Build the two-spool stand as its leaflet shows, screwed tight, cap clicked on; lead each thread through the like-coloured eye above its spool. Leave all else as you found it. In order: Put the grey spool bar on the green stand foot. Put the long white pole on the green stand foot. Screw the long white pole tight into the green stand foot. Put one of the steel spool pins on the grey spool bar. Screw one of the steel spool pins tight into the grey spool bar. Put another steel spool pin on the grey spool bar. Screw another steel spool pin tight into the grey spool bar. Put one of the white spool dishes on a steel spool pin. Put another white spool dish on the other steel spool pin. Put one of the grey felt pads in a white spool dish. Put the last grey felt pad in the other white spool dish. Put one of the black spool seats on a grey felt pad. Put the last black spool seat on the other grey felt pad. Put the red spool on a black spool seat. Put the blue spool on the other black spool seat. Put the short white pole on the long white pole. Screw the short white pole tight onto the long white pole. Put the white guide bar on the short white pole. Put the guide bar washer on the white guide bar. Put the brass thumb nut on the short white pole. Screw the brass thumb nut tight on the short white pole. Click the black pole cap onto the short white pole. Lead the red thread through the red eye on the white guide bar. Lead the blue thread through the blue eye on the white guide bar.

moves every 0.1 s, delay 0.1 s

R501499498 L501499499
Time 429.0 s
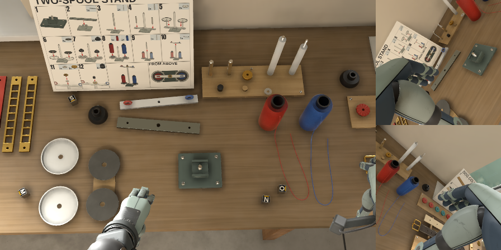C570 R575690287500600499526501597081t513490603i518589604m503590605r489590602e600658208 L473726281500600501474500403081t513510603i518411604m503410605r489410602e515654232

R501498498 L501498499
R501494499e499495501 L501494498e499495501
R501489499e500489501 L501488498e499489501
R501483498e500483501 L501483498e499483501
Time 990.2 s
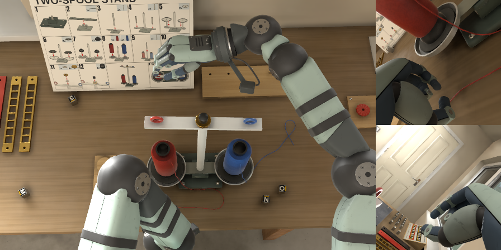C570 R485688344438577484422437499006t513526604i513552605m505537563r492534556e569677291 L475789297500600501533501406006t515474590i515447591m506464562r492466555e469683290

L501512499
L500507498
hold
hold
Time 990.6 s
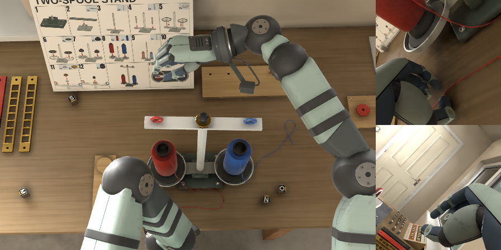C570 R485688344438577484422437499006t513526604i513552605m505537563r492534556e569677291 L476794297500600501533501406006t515474590i515447591m506464562r492466555e470689291

hold
L500500499
L500501499
L500502499
L500502499
L500502499
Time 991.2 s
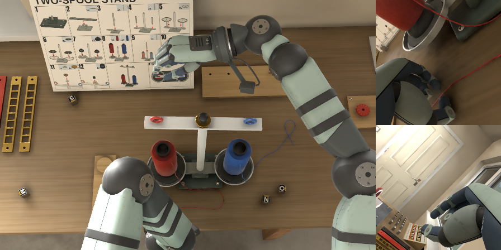C570 R485688344438577484422437499006t513526604i513552605m505537563r492534556e569677291 L476794297500600501533501406005t515474590i515447591m506464562r492466555e470689291

L500499499i500500501
hold
hold
hold
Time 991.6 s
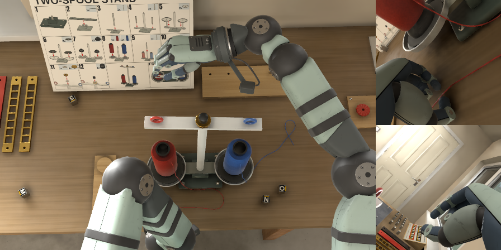C570 R485688344438577484422437499006t513526604i513552605m505537563r492534556e569677291 L476794297500600501533501406006t515474590i515447591m506464562r492466555e470689291

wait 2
Lt500498500i500502500
Lt500495500i500505500
Lt500496500
Lt500497500i501505500
Lt500498500i501505500
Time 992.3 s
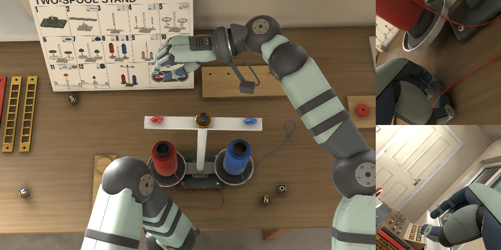C570 R485688344438577484422437499006t513526604i513552605m505537563r492534556e569677291 L476794297500600501533501406000t515470590i515451591m506464562r492466555e470689291

Lt500498500i501505500
Lt500497500i500504500
L500501499t500496500
Lt500496500
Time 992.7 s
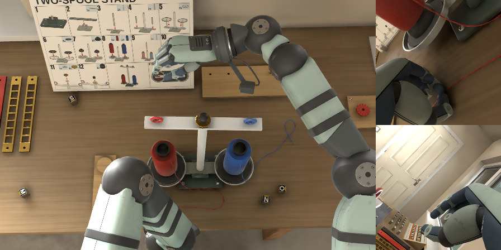C570 R485688344438577484422437499006t513526604i513552605m505537563r492534556e569677291 L476794297500600501533501406000t515468590i516457591m506464562r492466555e470689291

L500502498t500496500
Lt500499499i500502499
Lt500498498i501504498m500500498r500500498
L500501499m500500497
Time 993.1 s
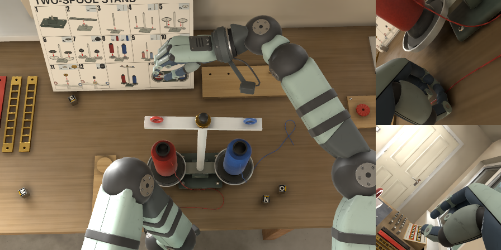C570 R485688344438577484422437499006t513526604i513552605m505537563r492534556e569677291 L476794297500600501533501406000t515466591i516457591m506464562r492466555e470689291

Lr500500497
Lm500500497
Lr500500498
Lm500500498r500500498
L500499499m500499498r500499498
L499496499t500498499i500502499
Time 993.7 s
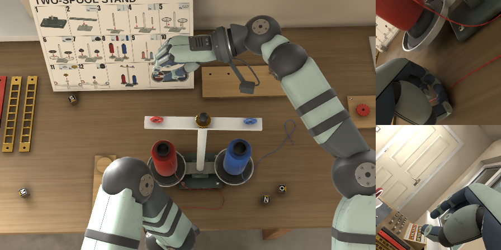C570 R485688344438577484422437499006t513526604i513552605m505537563r492534556e569677291 L476794297500600501533501406000t515467590i517458591m506464557r492466551e470689291

L498494498r500499500
L497493498500500501500m500500501
L495493499500501502500t500499499r500500501
L491494501499502505500i500501500m500500502
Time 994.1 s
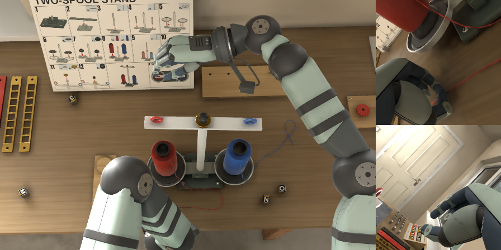C570 R485688344438577484422437499006t513526604i513552605m505537563r492534556e569677291 L475792297499600501533501405000t515467590i516458591m506463557r492465551e470687291

L487496501498503508500r500501501
L484498502498504510500m500500502r500500501
L482498502498505512500r500500501
L481498503498506513500t500499500r500500501
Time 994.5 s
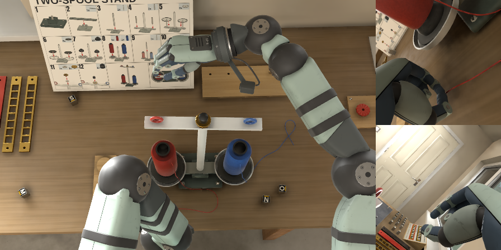C570 R485688344438577484422437499006t513526604i513552605m505537563r492534556e569677291 L469791298487599499528502404000t515467590i516458591m506463558r492466552e469685291

L480498502497506513500
L480498502497505512500
L480498502498505512500
L481498502498506513500
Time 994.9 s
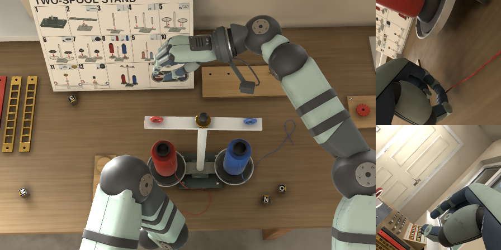C570 R485688344438577484422437499006t513526604i513552605m505537563r492534556e569677291 L460790299469595496520503402000t515467590i516458592m506463559r492466552e470685290

L482499502497505512500
L483499502498504510500
L484500501498504508500
L487501500499503505500r500500501
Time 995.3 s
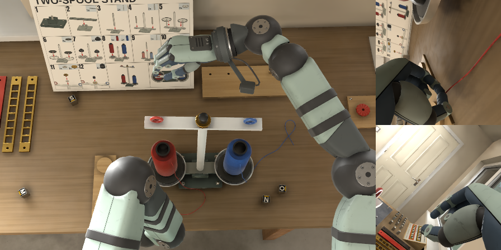C570 R485688344438577484422437499006t513526604i513552605m505537563r492534556e569677291 L452789301454588496512502401000t515467590i516458592m506463559r492466552e471686290

L489503499500501503500
L491504499
L492503499
L495502499
